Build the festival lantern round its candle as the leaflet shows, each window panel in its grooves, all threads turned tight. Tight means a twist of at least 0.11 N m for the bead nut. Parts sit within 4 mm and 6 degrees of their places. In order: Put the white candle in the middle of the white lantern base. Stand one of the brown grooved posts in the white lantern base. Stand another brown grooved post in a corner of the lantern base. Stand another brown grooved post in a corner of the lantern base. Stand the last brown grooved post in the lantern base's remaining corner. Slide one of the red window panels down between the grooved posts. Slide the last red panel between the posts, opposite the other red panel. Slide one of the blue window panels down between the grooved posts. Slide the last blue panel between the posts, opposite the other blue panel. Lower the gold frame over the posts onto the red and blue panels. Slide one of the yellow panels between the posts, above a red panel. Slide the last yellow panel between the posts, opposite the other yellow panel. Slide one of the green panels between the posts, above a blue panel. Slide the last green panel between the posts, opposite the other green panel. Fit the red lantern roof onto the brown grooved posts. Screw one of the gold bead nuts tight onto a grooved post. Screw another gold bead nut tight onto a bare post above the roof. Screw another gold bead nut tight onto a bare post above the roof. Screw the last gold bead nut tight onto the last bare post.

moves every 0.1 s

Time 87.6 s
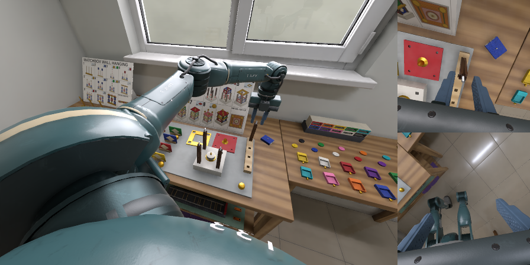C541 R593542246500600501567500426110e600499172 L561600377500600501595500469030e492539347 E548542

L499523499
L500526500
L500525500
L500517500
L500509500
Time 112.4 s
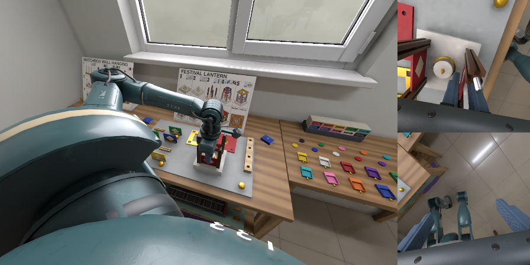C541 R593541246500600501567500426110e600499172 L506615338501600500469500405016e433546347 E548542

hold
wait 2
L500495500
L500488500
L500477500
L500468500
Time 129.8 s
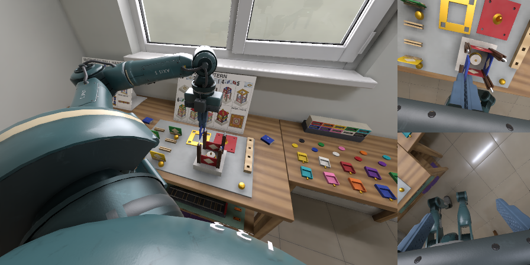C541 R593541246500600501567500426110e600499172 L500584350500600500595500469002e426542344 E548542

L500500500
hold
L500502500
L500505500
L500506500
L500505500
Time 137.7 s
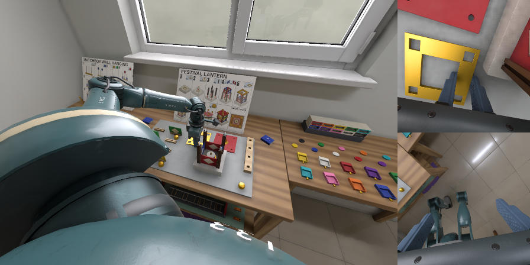C541 R593541246500600501567500426110e600499172 L493632374500600500474500404024e429551345 E548542

hold
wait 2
L500493500
L500483500
L500467500
L500453500
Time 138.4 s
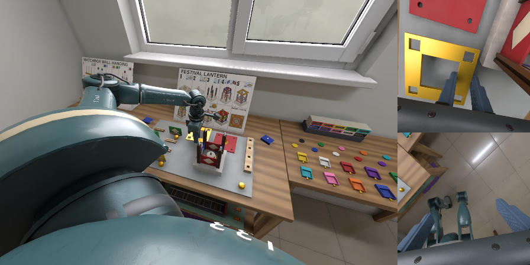C541 R593541246500600501567500426110e600499172 L494622374500600501474501404024e427549344 E548542

L500444500
L500440500
L502440494
L504444486
L509457474500501501500
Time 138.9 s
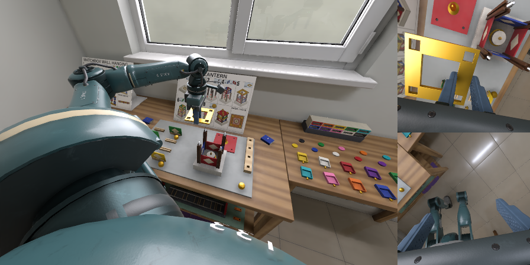C541 R593541246500600501567500426110e600499172 L495590369501600501474501404024e424543343 E548542

Re500500500 L513473462500502501500e505493503
L515491454
L516504451499502500500
L516511452
L514512457499501499500
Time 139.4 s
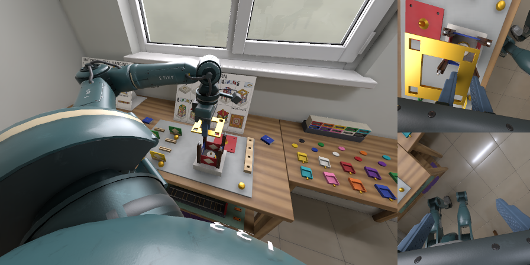C541 R593541246500600501567500426110e600499172 L503589344500600501470501404024e428542345 E548542

L510509469499501499500
L506506480
L503502491
hold
hold
hold
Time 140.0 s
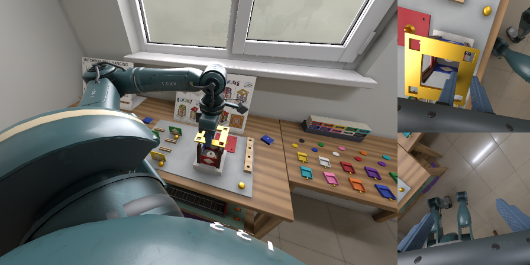C541 R593541246500600501567500426110e600499172 L506591337501600500470500405024e431543347 E548542

L500502500
L500504500
L500505500
L501505500
L500505500
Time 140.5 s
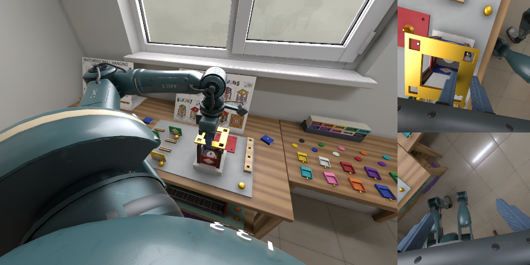C541 R593541246500600501567500426110e600499172 L506593337501600500470500405024e431543347 E548542

L500505500500501500500
L500505500
L500505500
L500505500
L500505500
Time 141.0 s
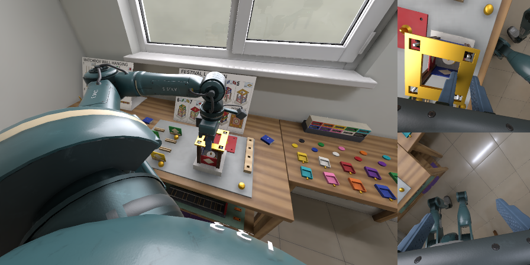C541 R593541246500600501567500426110e600499172 L506596337501600500469500405024e431544347 E548542

L500505500
L500505500
L500505500
L500505500
L500504500
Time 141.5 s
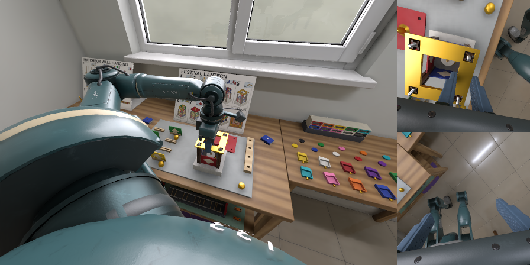C541 R593541246500600501567500426110e600499172 L506599337501600500469500405024e431545346 E548542

hold
hold
hold
L500504500
L500510500
L500518500
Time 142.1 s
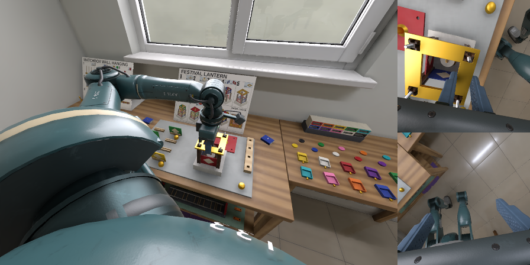C541 R593541246500600501567500426110e600499172 L506601337501600500469500405024e431546346 E548542

L501523500
L501522500
L500518500
L500511500
L500505500
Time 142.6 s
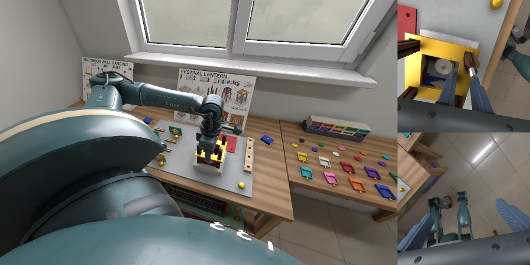C541 R593541246500600501567500426110e600499172 L506612337501600500469500405024e432548347 E548542

L500502500
hold
hold
L500501500500500500512
hold
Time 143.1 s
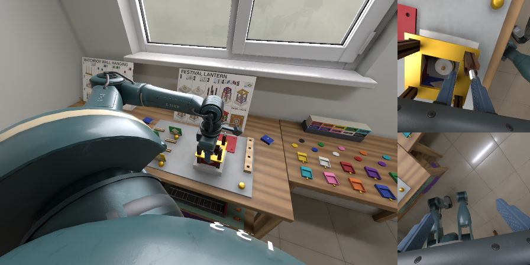C541 R593541246500600501567500426110e600499172 L506612337500600501469501405028e432548347 E548542

hold
hold
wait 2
L500494500
L500488500
L500478500e498492500
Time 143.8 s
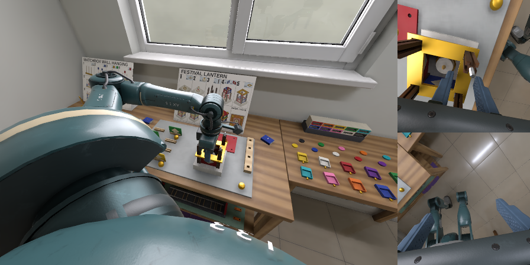C541 R593541246500600501567500426110e600499172 L506610337501600501469501405036e432548346 E548542

L500469500e498488501
L498463500
L495461501
L485467504
L473478507500500500480
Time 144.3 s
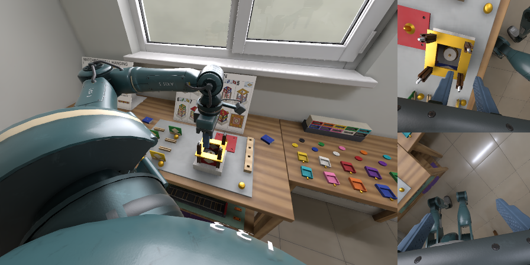C541 R593541246500600501567500426110e600499172 L503590338501600500469501405036e428542345 E548542

L461492509
L452505511
L448519512
L448530512
L448536511
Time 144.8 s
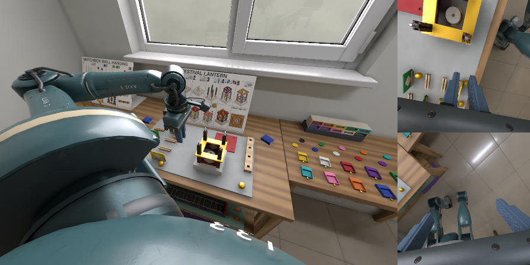C541 R593541246500600501567500426110e600499172 L477596344501600500469501405016e404541326 E548542

L449538511
L451537511
L456533511
L468524508
L481514504
